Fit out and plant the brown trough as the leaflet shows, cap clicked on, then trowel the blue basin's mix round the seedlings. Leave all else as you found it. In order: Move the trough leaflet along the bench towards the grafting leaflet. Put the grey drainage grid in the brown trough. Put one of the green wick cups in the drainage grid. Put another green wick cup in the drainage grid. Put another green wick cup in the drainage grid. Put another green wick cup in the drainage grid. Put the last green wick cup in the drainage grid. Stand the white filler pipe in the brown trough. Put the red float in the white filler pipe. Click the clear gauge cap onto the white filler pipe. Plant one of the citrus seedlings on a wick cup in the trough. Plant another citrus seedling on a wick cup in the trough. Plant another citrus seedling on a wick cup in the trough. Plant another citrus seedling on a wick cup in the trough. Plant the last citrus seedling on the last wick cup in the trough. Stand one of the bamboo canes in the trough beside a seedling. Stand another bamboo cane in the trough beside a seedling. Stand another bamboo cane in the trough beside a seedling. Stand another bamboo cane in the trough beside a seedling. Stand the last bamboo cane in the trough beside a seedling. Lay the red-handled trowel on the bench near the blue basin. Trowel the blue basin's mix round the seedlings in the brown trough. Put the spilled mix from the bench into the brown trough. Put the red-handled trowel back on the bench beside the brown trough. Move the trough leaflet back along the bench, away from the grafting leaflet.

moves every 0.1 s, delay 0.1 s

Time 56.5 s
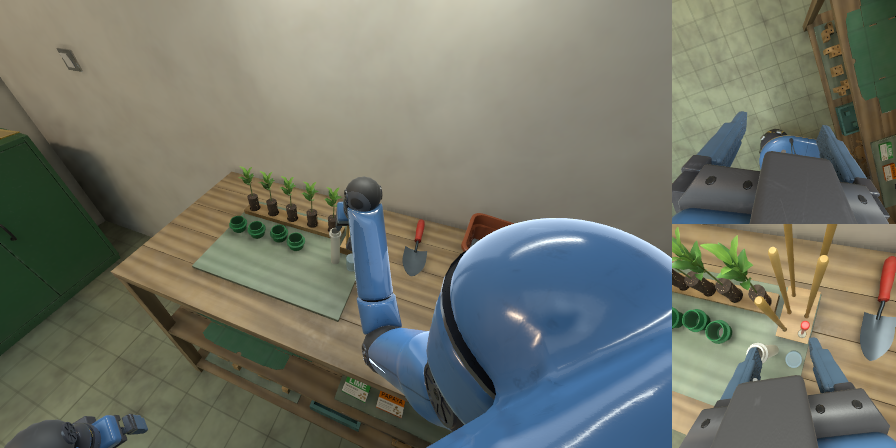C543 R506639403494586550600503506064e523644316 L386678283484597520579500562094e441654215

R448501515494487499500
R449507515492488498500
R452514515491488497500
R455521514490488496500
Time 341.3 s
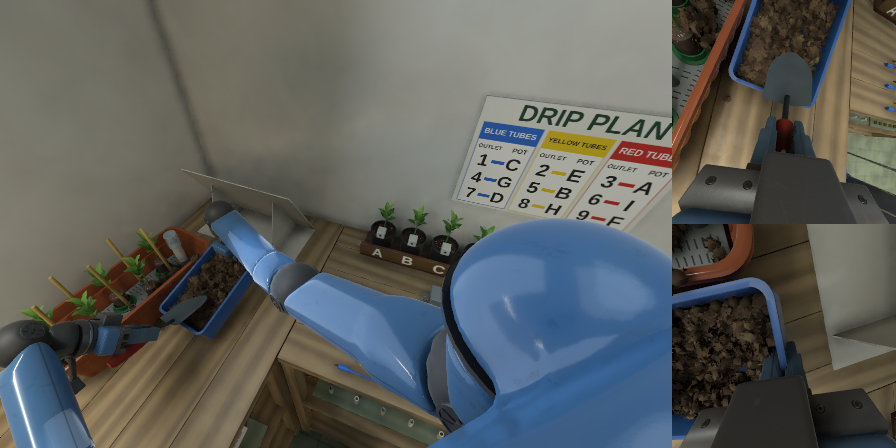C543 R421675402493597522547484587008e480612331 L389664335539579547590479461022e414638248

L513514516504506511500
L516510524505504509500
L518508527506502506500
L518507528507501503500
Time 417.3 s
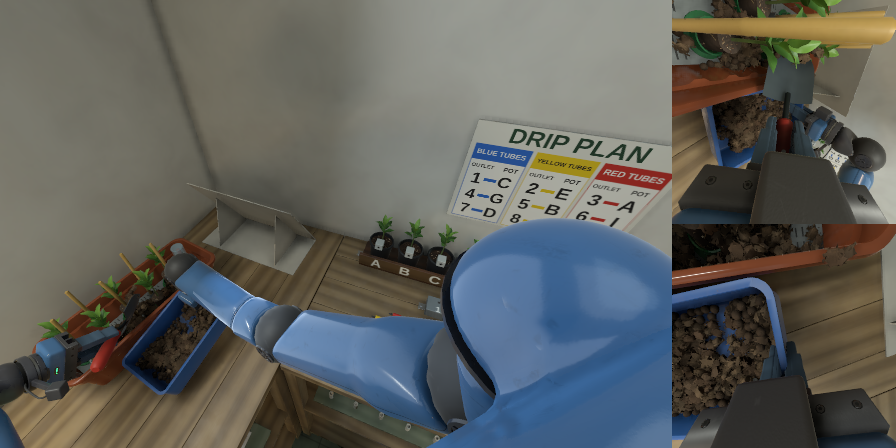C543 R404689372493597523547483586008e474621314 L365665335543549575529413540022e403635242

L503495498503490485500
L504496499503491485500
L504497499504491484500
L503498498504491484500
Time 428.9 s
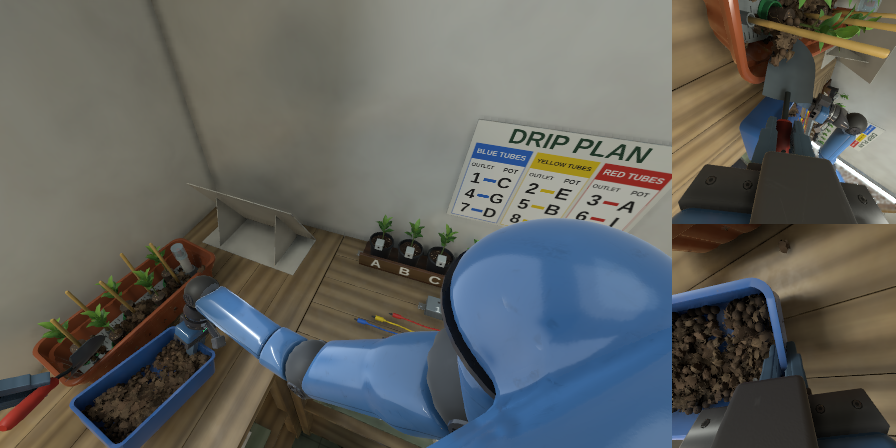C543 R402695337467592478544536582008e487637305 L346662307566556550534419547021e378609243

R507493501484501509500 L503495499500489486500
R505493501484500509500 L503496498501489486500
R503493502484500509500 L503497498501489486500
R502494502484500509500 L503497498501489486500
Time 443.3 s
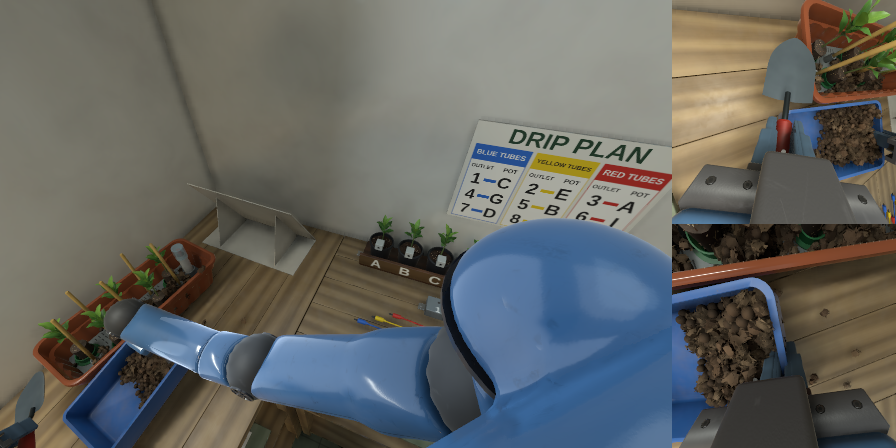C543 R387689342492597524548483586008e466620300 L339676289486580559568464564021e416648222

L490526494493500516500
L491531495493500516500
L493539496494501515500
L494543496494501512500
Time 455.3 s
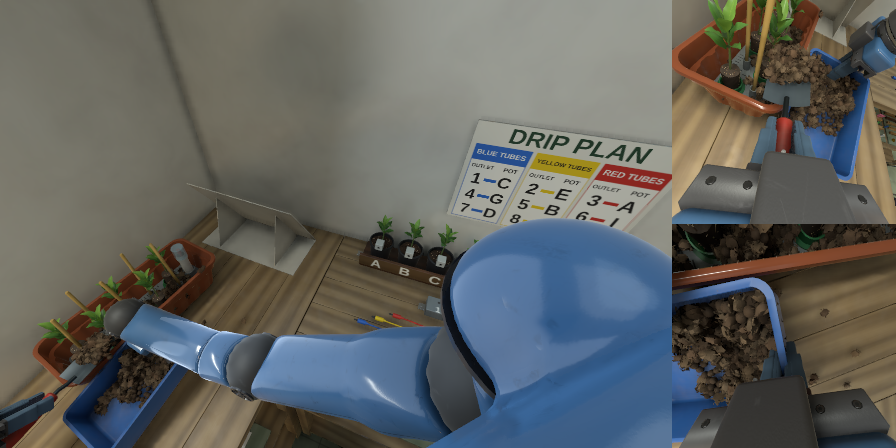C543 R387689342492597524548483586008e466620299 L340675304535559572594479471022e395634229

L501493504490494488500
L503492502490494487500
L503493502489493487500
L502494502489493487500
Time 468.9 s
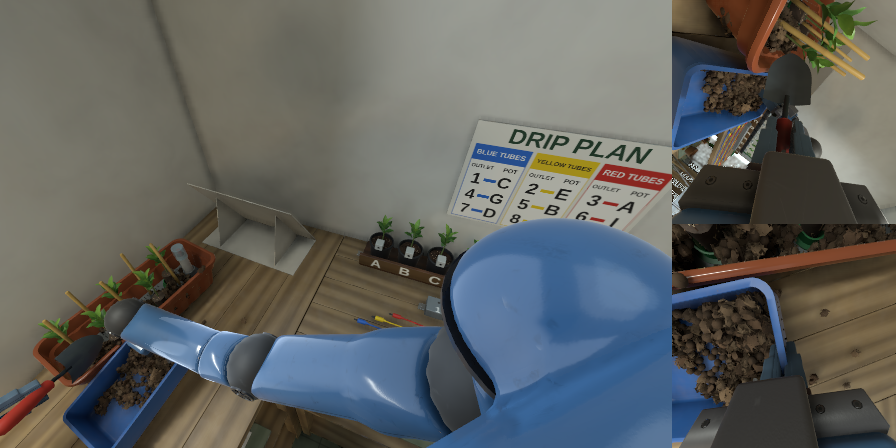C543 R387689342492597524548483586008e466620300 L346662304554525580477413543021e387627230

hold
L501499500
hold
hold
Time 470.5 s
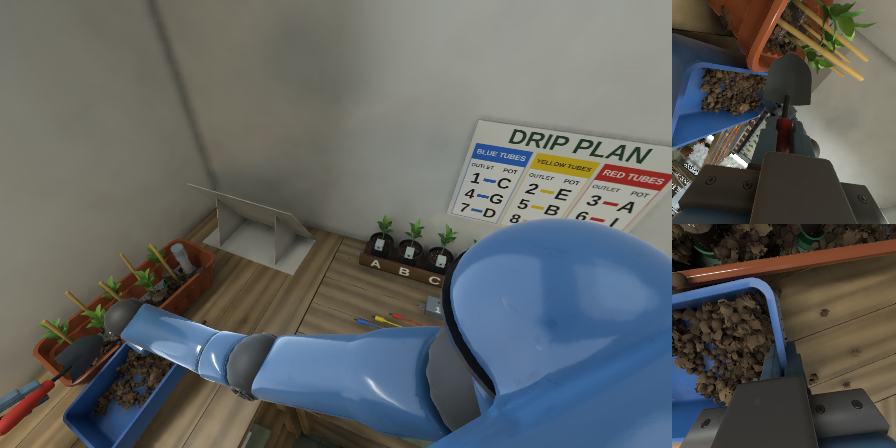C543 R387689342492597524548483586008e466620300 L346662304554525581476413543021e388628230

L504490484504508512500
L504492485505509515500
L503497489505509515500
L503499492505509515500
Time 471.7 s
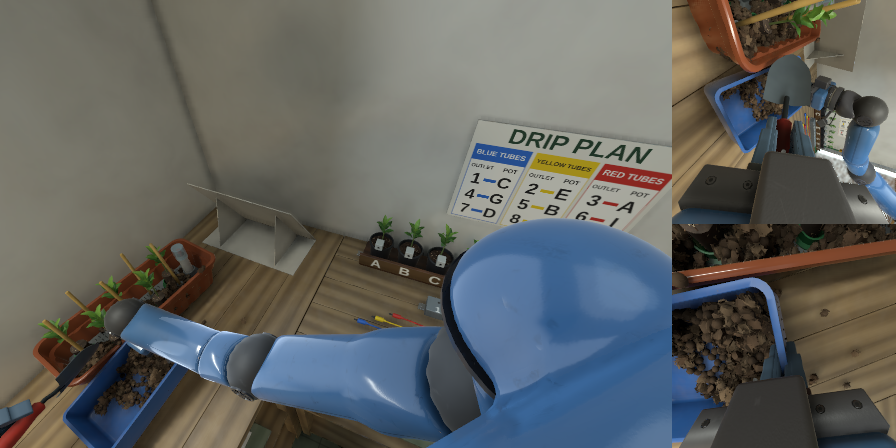C543 R387689342492597524548483586008e466621300 L348661294556549566550416520021e390631228

L502505495504508515500
L502505494504508516500
L502505494503508516500
L502504493502508516500
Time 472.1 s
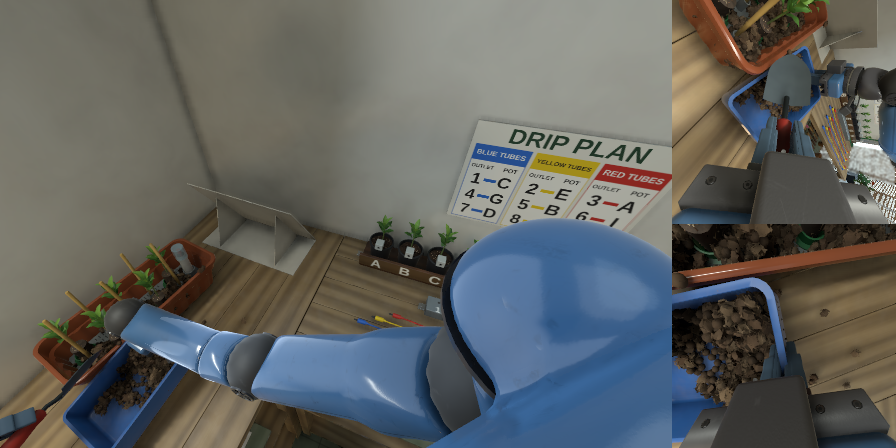C543 R387689342492597523548483586008e466620300 L349664292551559563571430508021e393634227

L502505492502508516500
L502506492502509516500
L502506491501509516500
L502506489500509515500
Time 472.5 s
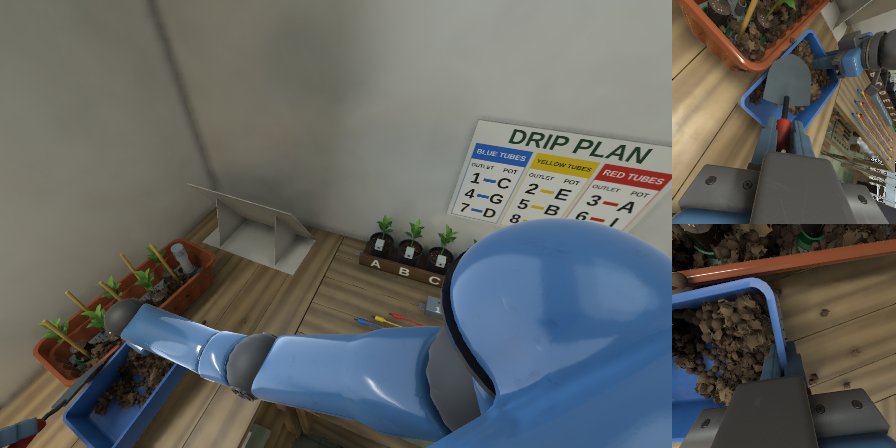C543 R387689342492597524548483586008e466621300 L349667289543569558587450496021e398637226

L502507487500510515500
L502509485499511515500
L502510483498511514500
L503513480497512513500
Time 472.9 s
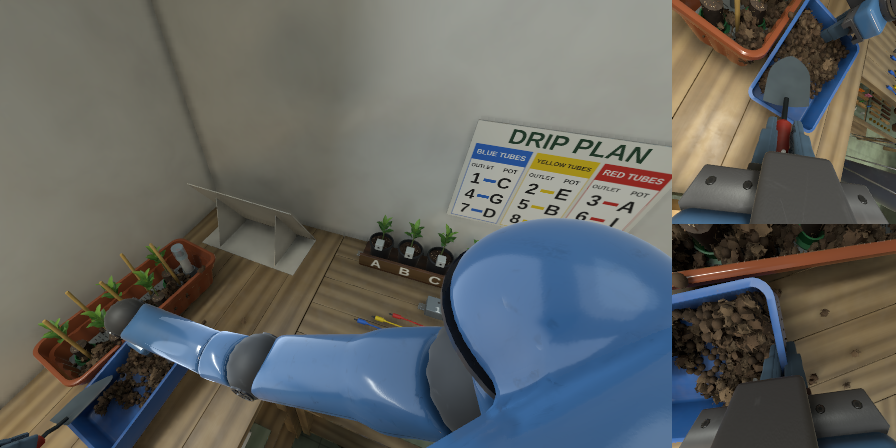C543 R387689342492597524548483586008e466620300 L350671283534579552594471481020e402640225

L504516479496513511500
L507517488497513509500
L510518501499513509500
L511516516501511510500
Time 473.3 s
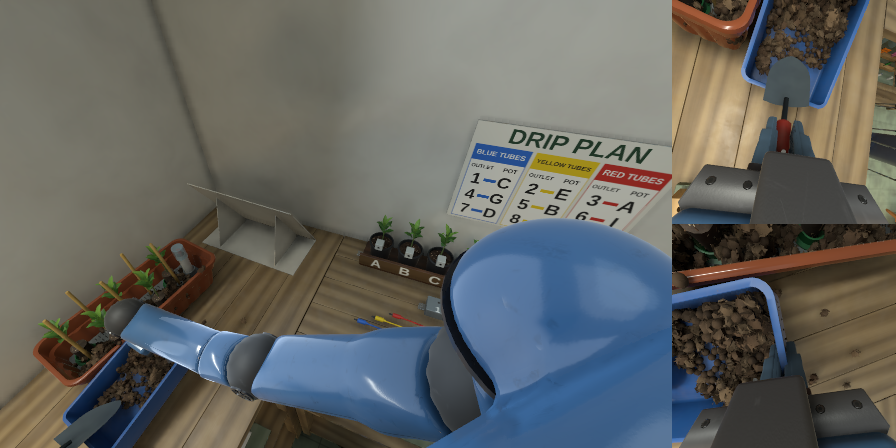C543 R387689342492597524548483586008e466621300 L352678277530586542592486464020e407643223

L512513526504509509500
L514512529509506505500
L515512529512503499500
L517509530512501496500
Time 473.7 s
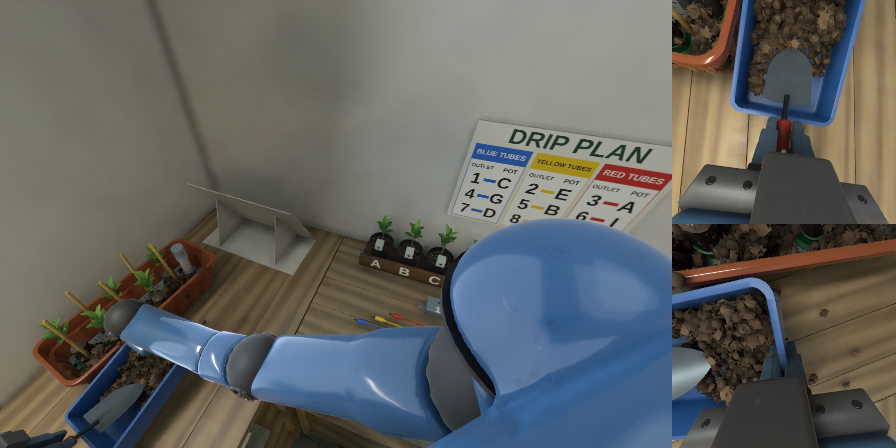C543 R387689342492597524548482586008e466620299 L357685287527584546588499452020e412645225

L517504531511500495500
L518502531509500495500
L517501529508500496500
L509495514507500496500
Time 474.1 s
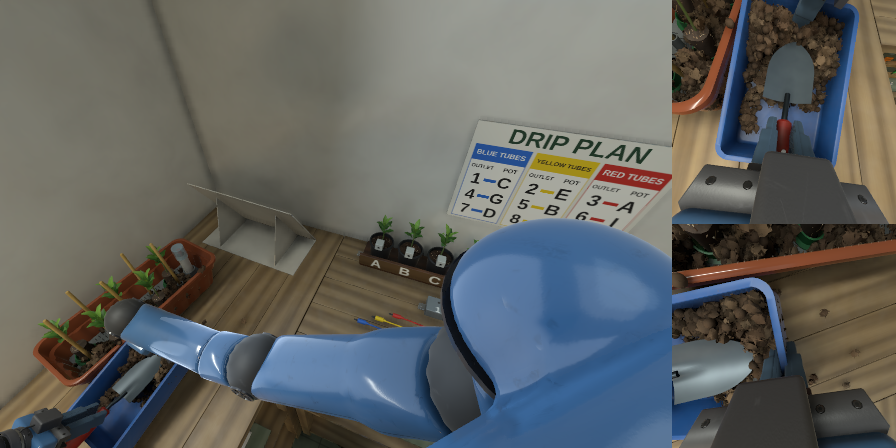C543 R387689342493597524548482586008e466620300 L365688302533574558587500451020e415646227

L499489496507499496500
L491488483508499496500
L488491476508500496500
L486495473506500497500
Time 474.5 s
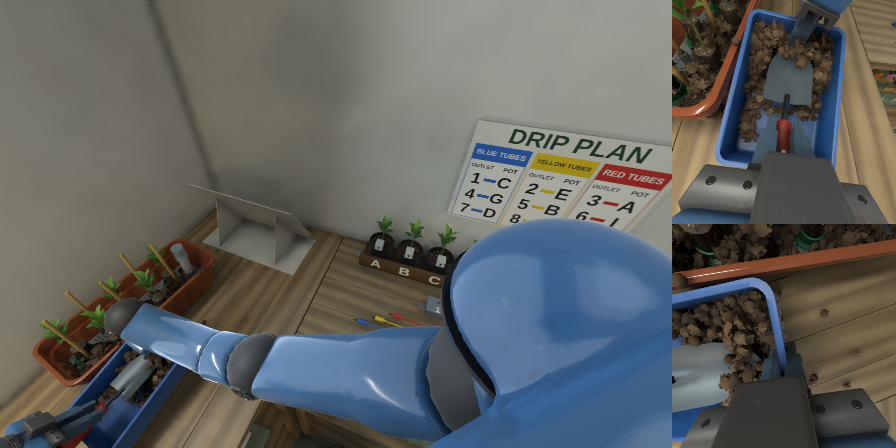C543 R387689342492597523548483586008e466620300 L363684299537565566588500452020e414646225

L487498474503500498500
L492499484
hold
hold
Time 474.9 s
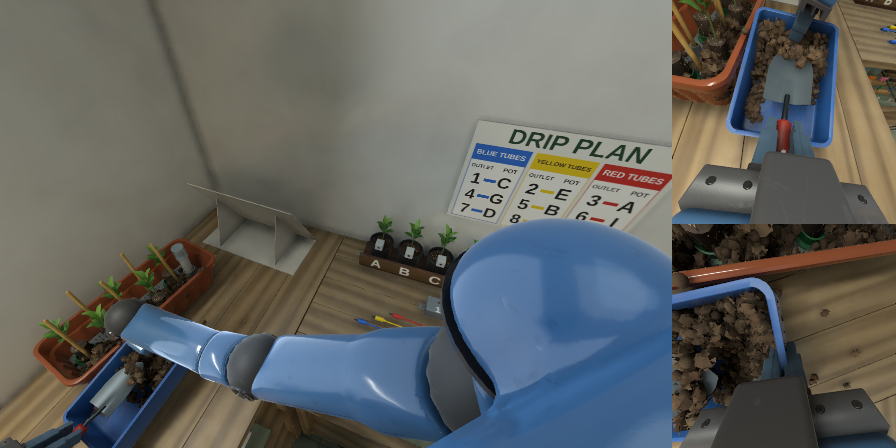C543 R387689342492597523548483586008e466621300 L359683290538561569588500452020e411646221

hold
hold
hold
L501499499501500500500
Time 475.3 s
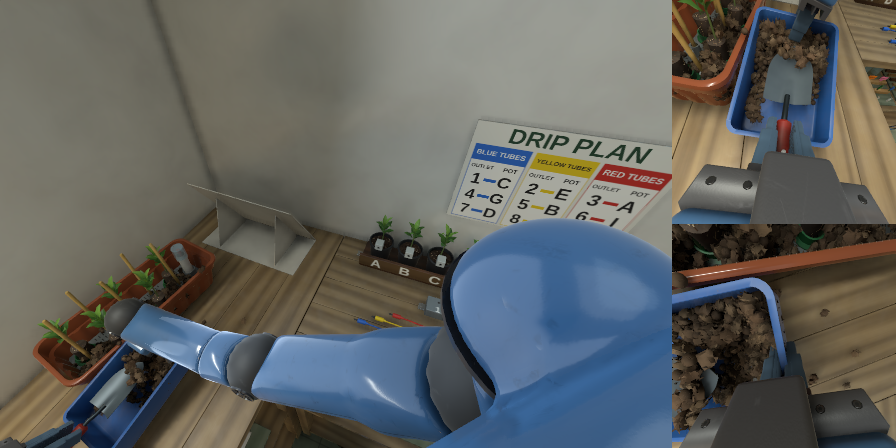C543 R387689342492597523548483586008e466621300 L359683291538562569588500452020e411646221

hold
hold
hold
hold
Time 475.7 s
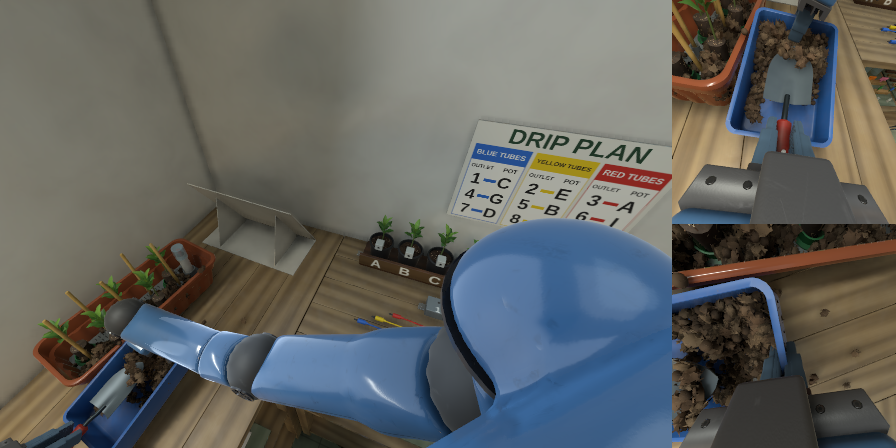C543 R387689342492597523548483586008e466620300 L359683290538561569588500452020e411646221

hold
hold
hold
hold
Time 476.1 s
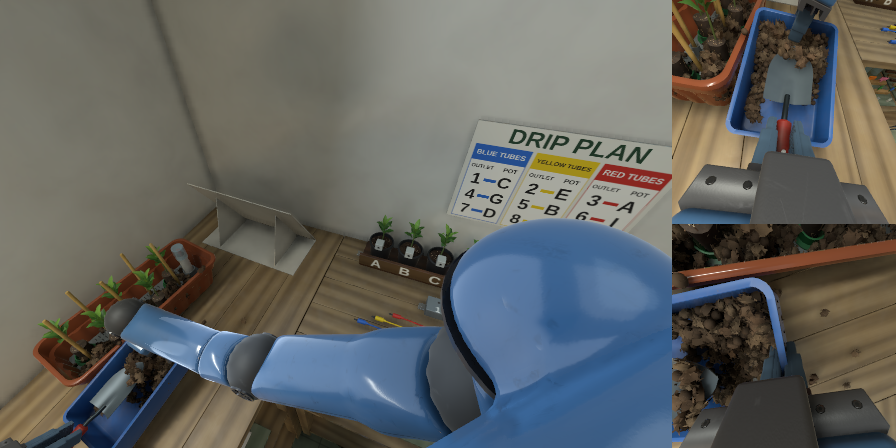C543 R387689342492597523548483586008e466620300 L359683290538561569588500452020e411646221

hold
L498489497493501504500
L495481495487500508500
L491480499489494508500
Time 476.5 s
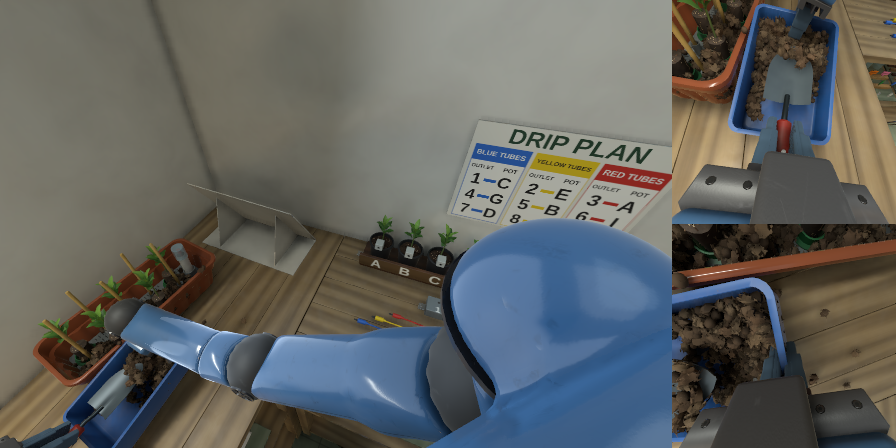C543 R387689342492597524548483586008e466621300 L358680290536568564587500451020e411646222

L488483504493488507500
L484487510496485504500
L482491514497484500500
L480496519495487494500
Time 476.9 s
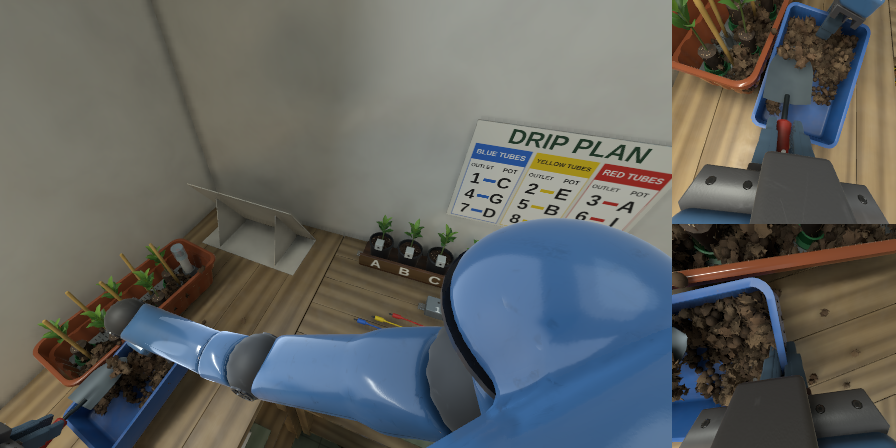C543 R387689342492597524548483586008e466620300 L352674293518577562595503468020e412646223

L479499521492492488500
L481500520491494486500
L486499517491495486500
L494497511491494486500
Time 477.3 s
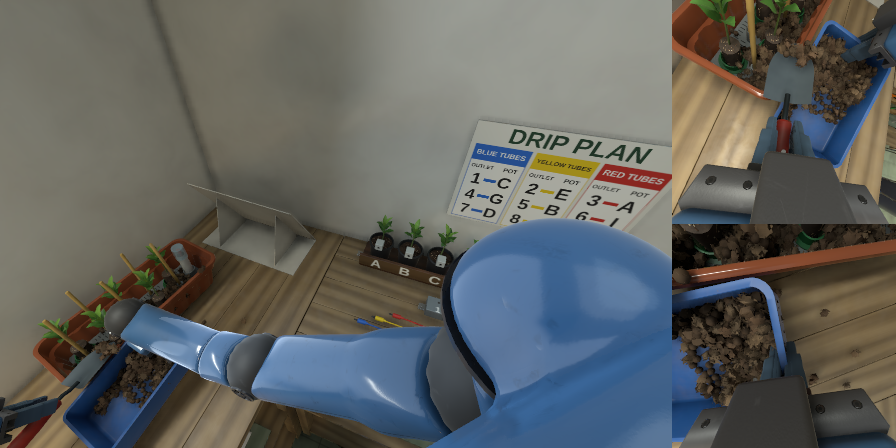C543 R387689342492597524548483586008e466621300 L343674302525580555597482482020e401638231

L500494506491493487500
L503493503490493488500
L503492503490492487500
L503492503491492487500
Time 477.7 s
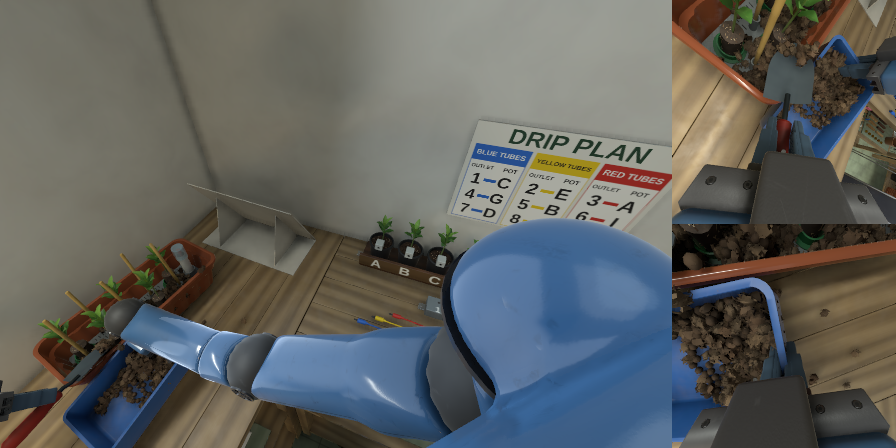C543 R387689342492597524548483586008e466621300 L343672305536581546592461496020e392629238

L503492503491492487500
L503492503491492487500
L504492503492492487500
L504492502493491487500
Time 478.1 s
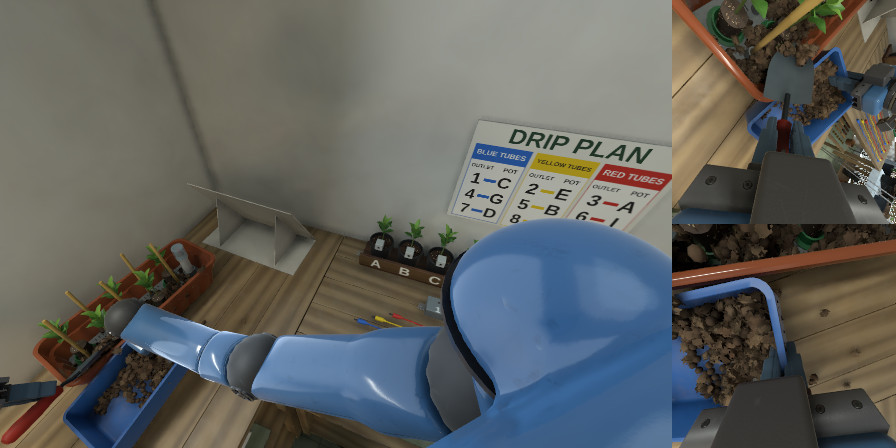C543 R387689342492597523548483586008e466621300 L344669306547579540581444514020e386621243

R502499499498500502500 L504491501494491486500
R510505496492500505500 L503491500495490486500
R519512494486500508500 L503492500495489487500
R522513493484500510500 L504492499496489487500
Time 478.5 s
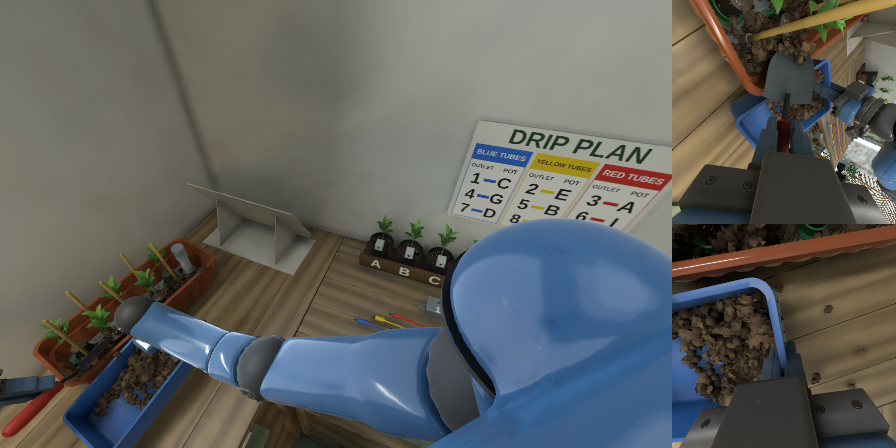C543 R390691341488598516548492587008e469624300 L345666307558571541564430531020e382613245

R523509493483500510500 L504491499498488487500
R522505493483499510500 L503491499498488487500
R521501493483500510500 L503493499498489486500
R520497493483500509500 L503493498499489486500
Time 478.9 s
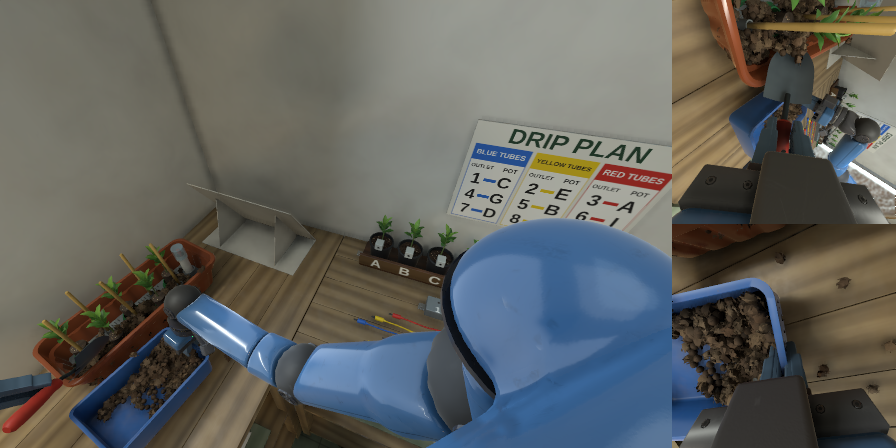C543 R400696338473596493547520586008e483635302 L346663307563561549542421544020e380613243

R518494494483500509500 L502494498499488486500
R514493496483500509500 L503495499500489486500
R512493498483500509500 L504495499501489486500
R508494500483500510500 L503496498501489486500
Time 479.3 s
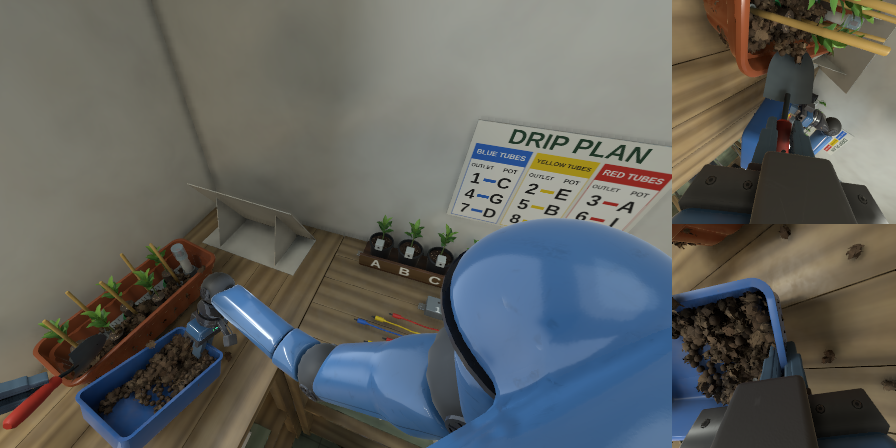C543 R407694336461587470542546578008e492640304 L347661307565547559515415550020e380615239

R505494501483500510500 L503497498501489486500
R503493503483500509500 L502497498502489486500
R502494503483500509500 L502498497503489485500
R502494502483500509500 L502498498503489485500
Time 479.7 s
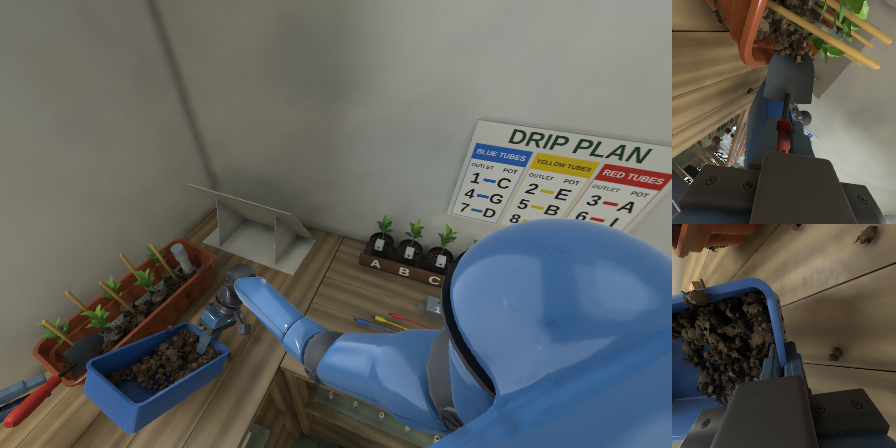C543 R409692337450571450534569564008e495638310 L348660306563532571488414549020e383622235

R502494502484500509500 L503498498502490487500
R502495503484501509500 L502498498502494492500
R501497500484500509500
R493507485490500506500
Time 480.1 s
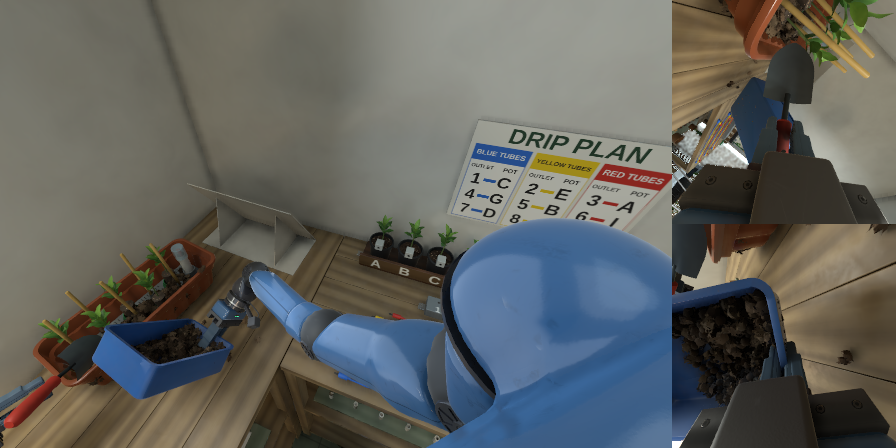C543 R409690338442549435524586544008e493633319 L349660305558520579468416544020e387628231

R487514474
R498502493
R510486517
R504495504
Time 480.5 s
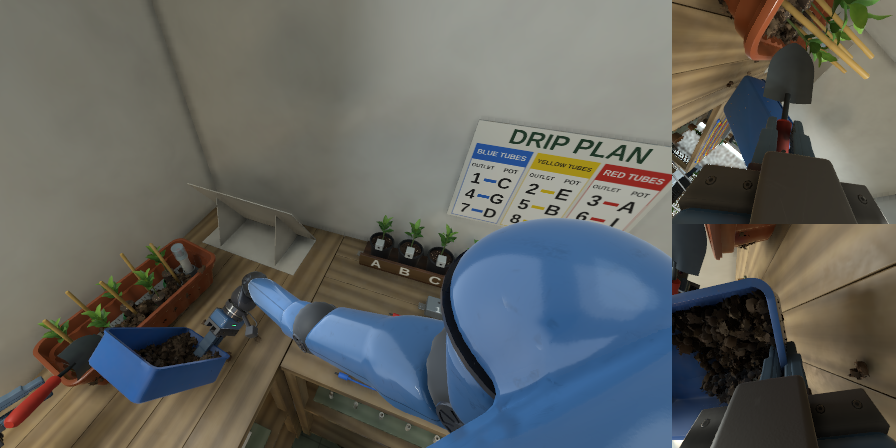C543 R407693335440545433521589540008e490629321 L349660305558520579469416544020e388627231

R492510482
R499502495
R511484520501500500500
R511485519506500497500
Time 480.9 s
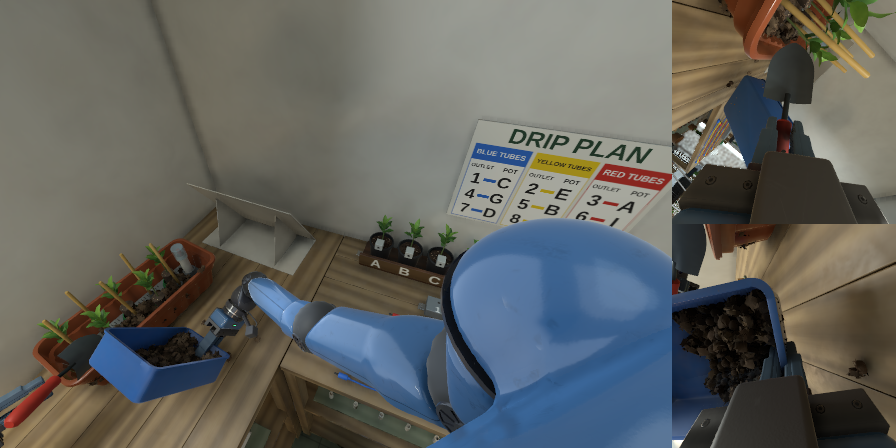C543 R407692335440545433521589541008e489629321 L349660305558520579469416544020e387627231

R504496504512500493500
R500502497515500492500
R499502496516500492500
R499502496515500492500
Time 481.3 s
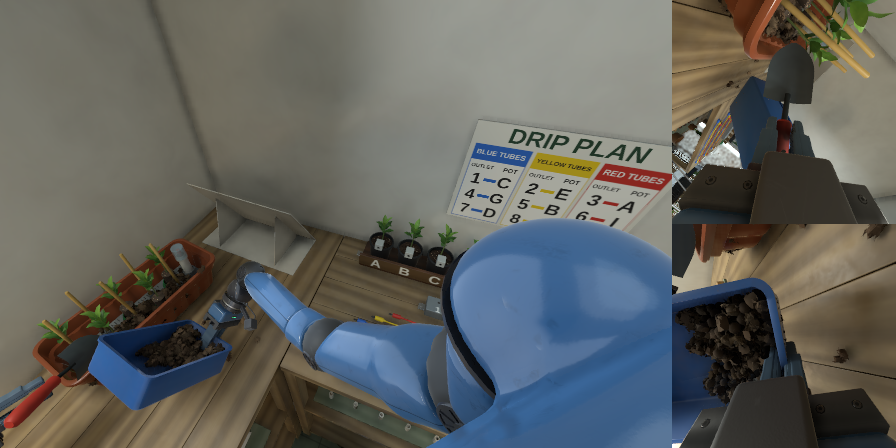C543 R409691337447563444531576557008e494635315 L349660305558520579469416544020e387627231

R498502496515500492500
R497502497515500492500
R497503497515500492500
R494503499515500492500
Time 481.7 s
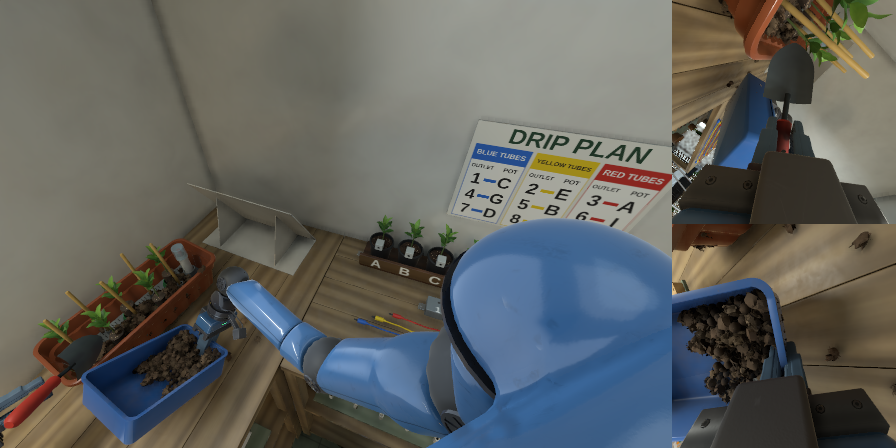C543 R408693336457582463540555573008e495639307 L349660305558520579469416544020e387627231

R491503500515500492500
R486502503515500492500
R482502505515500492500
R480499506515500492500
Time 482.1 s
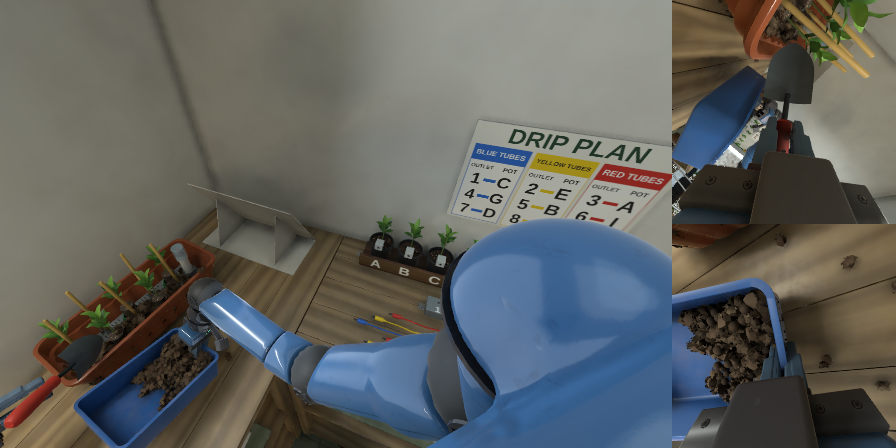C543 R403696337469594485546529584008e489639303 L349660305558520579469416544020e387627231

R480496505515500492500
R480491505515500492500
R480487505515500492500
R480484505515500492500
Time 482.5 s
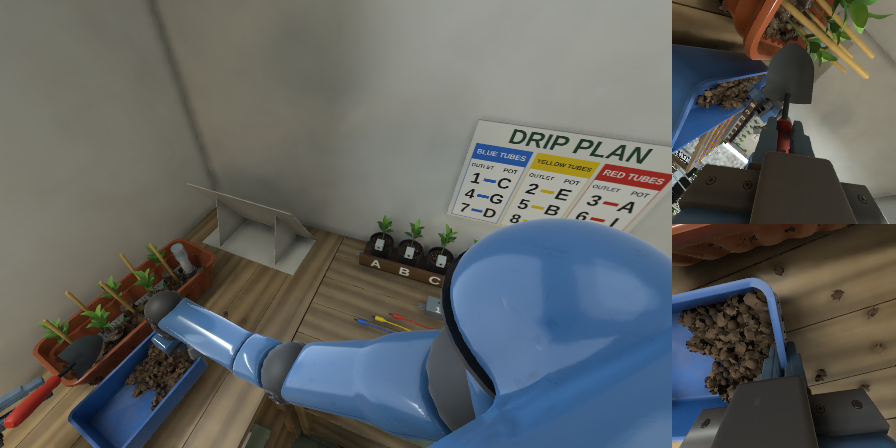C543 R394694340483598509548500587008e478631301 L349660305558520579469416544020e387627231

R481483505514500493500
R488488503508499496500
hold
R501498500499500501500
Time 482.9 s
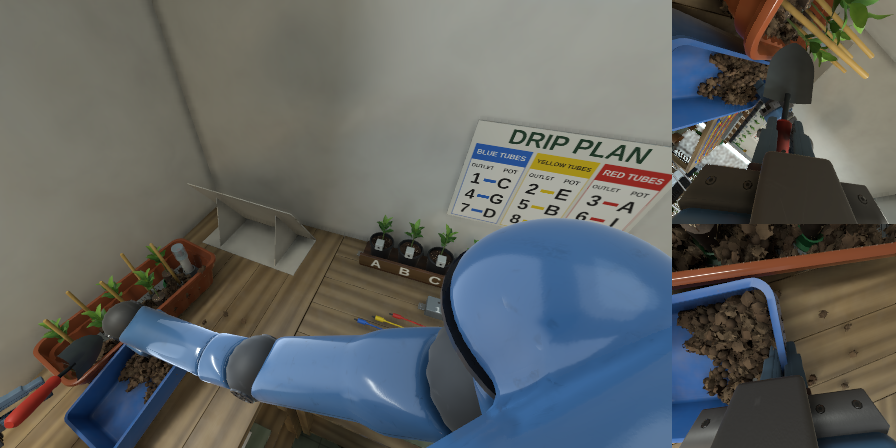C543 R387689342493596526547480586008e466621299 L349660305558520579469416544020e388627231

hold
hold
hold
hold
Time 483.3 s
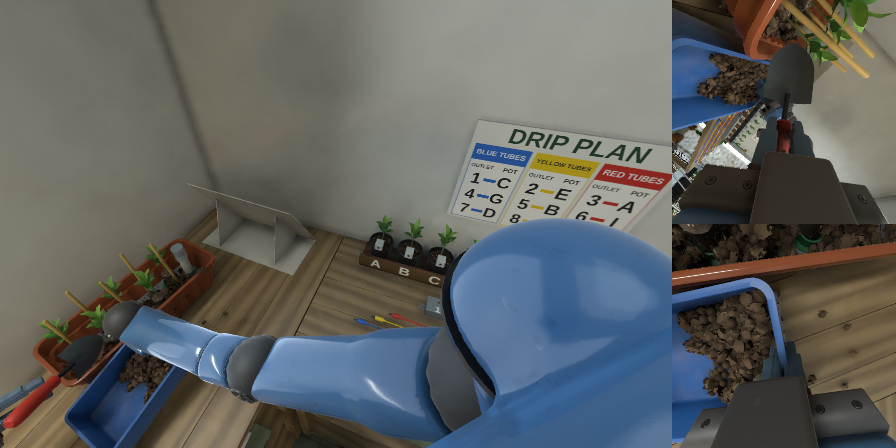C543 R387689342492596526547481586008e466621299 L349660305558520579469416544020e387627231

hold
hold
R501498499
hold
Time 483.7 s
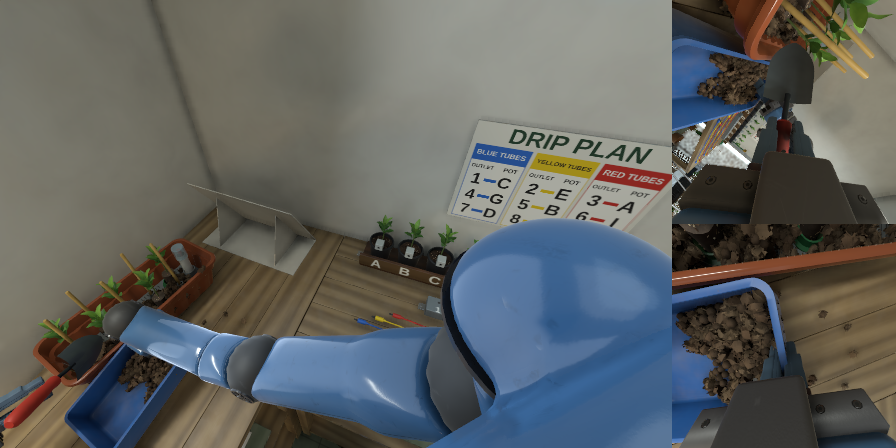C543 R387689342492596526547481586008e466621299 L349660305558520579469416544020e387627231

hold
hold
hold
hold
